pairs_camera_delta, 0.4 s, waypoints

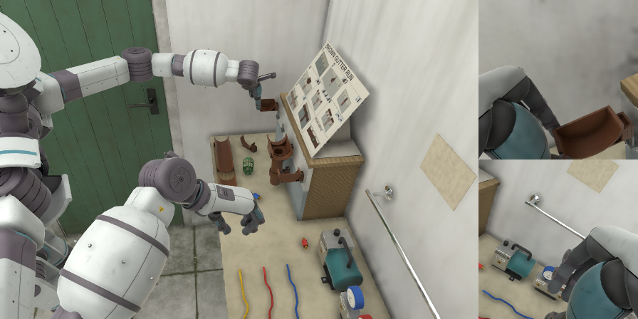R -8 160 820, 7 70 71, 99 -15 6, 24, tips 21 36 153, 34 80 154, 9 80 154. L 83 -262 1587, 20 72 67, 14 66 -74, 15, tips 21 -33 153, 23 -80 155, 9 -56 79. Base. Camera 1161, 2 -75 -66

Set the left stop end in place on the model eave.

R: position x=+0 y=+0 z=+0 rotation rx=-0.2 ry=+0.0 rz=+0.1 thumb thumb_x=+0 thumb_y=+0 thumb_z=+0 index index_x=+1 index_y=+0 index_z=+0 middle middle_x=+0 middle_y=-1 middle_z=+1 | L: position x=+6 y=+12 z=+11 rotation rx=+0.3 ry=+1.5 rz=+0.0 grip=-14 thumb thumb_x=+3 thumb_y=-21 thumb_z=-5 index index_x=+3 index_y=+22 index_z=-8 middle middle_x=+0 middle_y=+1 middle_z=+0 | base forward=+0 left=+0 turn_left=+0.0
